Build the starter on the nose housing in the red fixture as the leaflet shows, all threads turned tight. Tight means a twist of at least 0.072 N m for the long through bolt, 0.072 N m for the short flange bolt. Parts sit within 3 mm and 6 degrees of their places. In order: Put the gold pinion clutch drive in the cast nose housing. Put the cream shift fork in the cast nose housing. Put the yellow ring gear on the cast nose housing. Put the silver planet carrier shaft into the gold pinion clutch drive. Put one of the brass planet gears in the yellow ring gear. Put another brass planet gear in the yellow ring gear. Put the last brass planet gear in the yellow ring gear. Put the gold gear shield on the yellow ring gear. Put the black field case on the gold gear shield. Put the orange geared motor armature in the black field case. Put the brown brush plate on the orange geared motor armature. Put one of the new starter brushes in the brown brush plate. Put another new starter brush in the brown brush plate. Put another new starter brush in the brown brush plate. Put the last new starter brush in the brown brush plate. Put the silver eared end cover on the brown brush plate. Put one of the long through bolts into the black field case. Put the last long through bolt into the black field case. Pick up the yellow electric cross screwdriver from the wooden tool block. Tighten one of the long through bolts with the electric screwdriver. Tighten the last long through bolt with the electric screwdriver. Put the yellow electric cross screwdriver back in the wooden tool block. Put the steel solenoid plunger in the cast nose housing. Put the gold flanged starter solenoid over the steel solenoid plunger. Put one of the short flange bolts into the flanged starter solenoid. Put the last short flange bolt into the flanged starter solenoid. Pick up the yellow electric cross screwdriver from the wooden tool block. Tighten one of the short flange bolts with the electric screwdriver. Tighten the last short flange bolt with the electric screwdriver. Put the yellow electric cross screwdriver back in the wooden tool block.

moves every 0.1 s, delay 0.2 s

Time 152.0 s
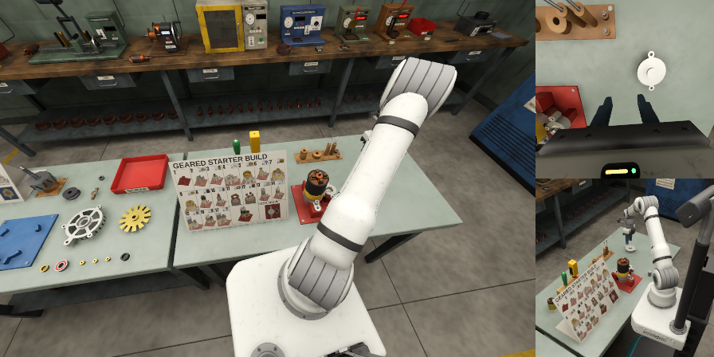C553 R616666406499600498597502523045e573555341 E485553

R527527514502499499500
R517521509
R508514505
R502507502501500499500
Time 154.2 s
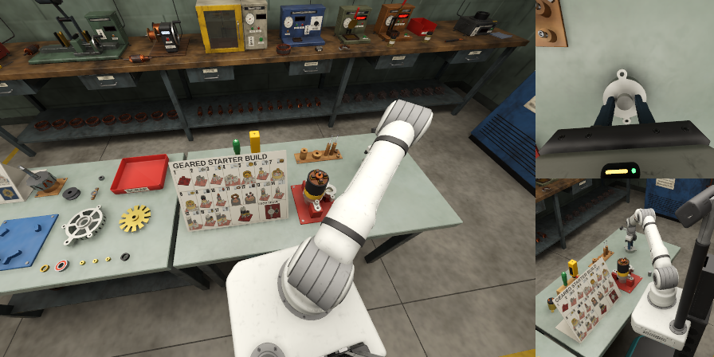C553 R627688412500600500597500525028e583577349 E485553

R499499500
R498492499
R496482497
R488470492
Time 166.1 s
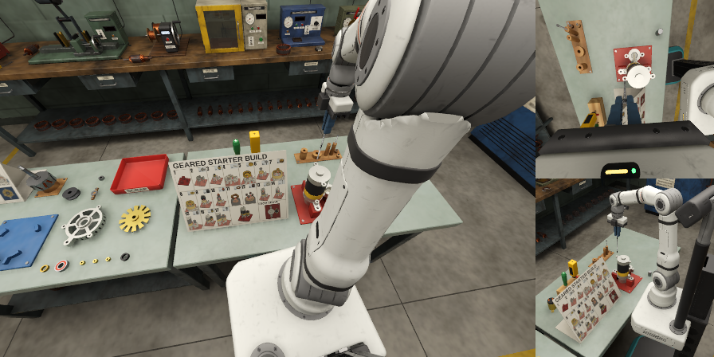C553 R545603374499600500515500401008e530514288 E485553

R501517500
R501515500
R500513499
R500511500
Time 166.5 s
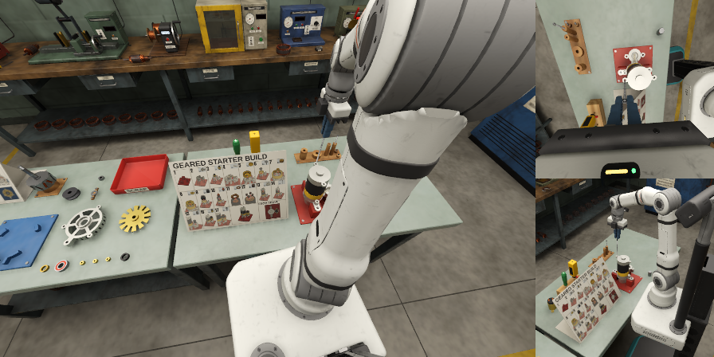C553 R545608374499600500515500401008e530514290 E485553

R500510500
R500512500
R500518499
R500524500
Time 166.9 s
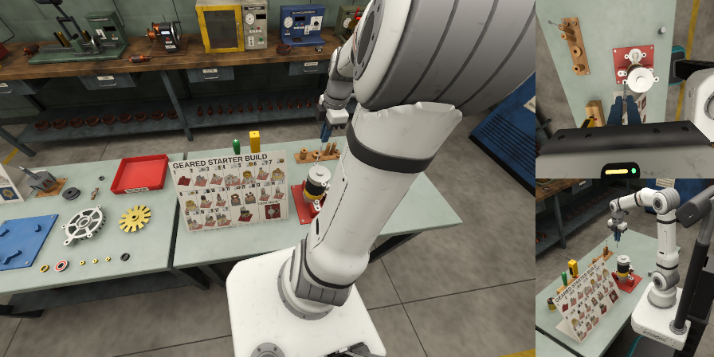C553 R545613374500600500515500401008e531515292 E485553

R500528500
R500529500
R500530500
R500530500
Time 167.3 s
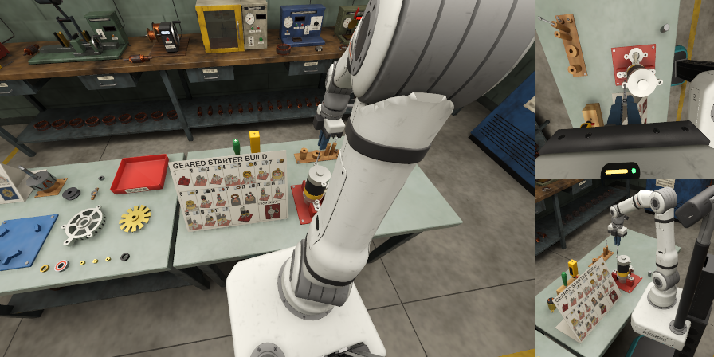C553 R545623374499600500515500401008e532516298 E485553

R500529500
R500527500
R500522499
R500516499
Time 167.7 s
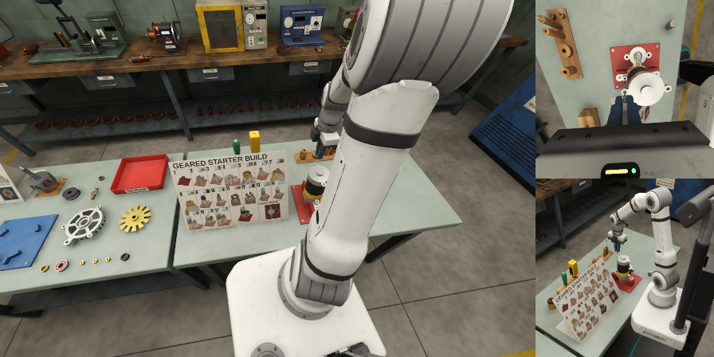C553 R545635374499600500515500401008e533518305 E485553

R500511500
R500508500
R500505500
hold
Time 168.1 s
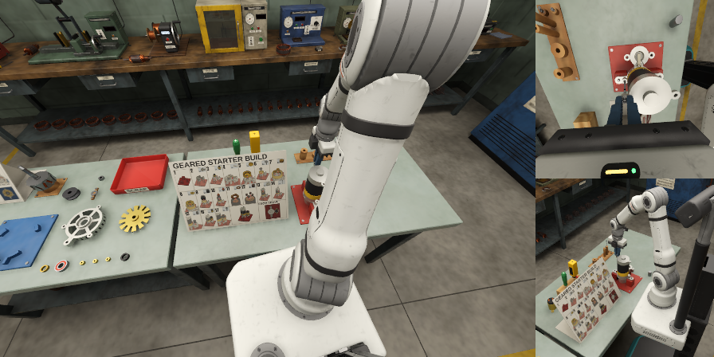C553 R545641374499600500515500401008e534519308 E485553

hold
R500501500500500500514
R500500500
hold
R500498500
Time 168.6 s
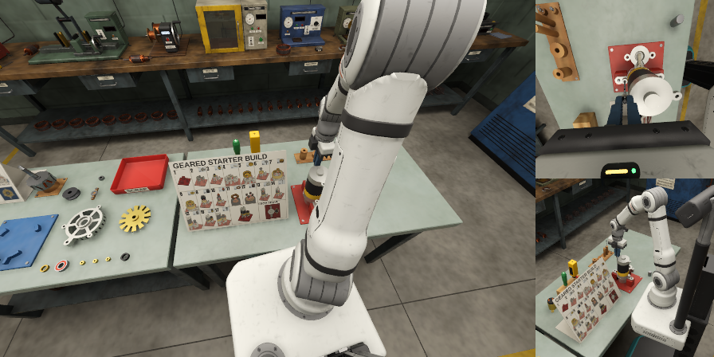C553 R545642374499600500515500401010e534519308 E485553

R501492501
R503484505
R512482518500499500500
R522484534
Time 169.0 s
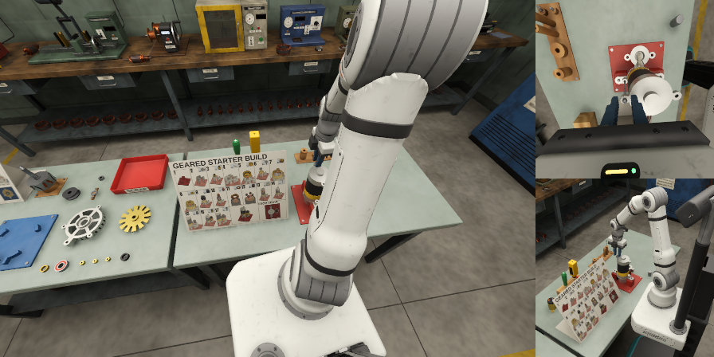C553 R546640374499600500515500401022e534519307 E485553

R531492548500498500500
R534499555500497499500
R536506557
R536509557501498500500
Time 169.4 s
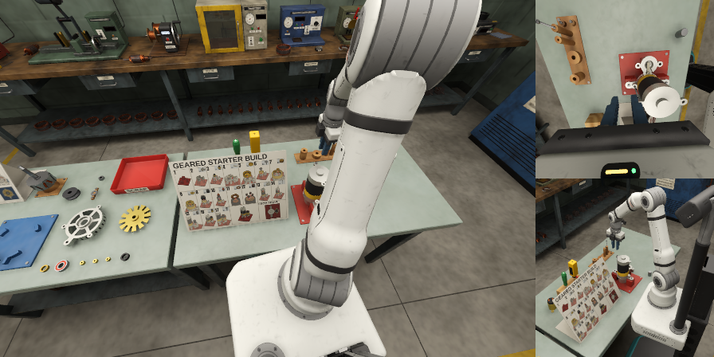C553 R555635389499600500518500402022e539524318 E485553

R536513557501498500500
R535515556501497500500
R534518554501497499500
R533520552501498499500
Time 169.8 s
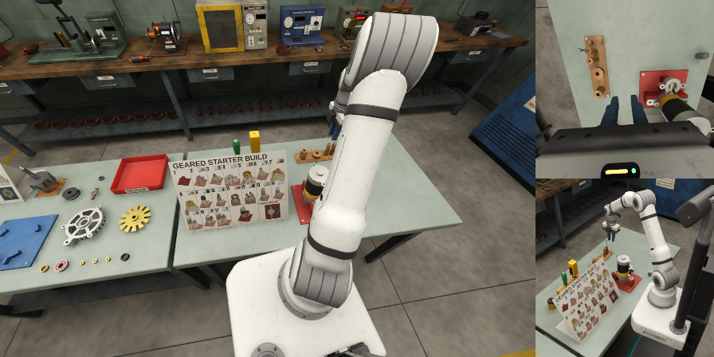C553 R569638412500600500521500402022e547537336 E485553

R528521544501498499500
R522521535
R514518523501499500500
R508515513
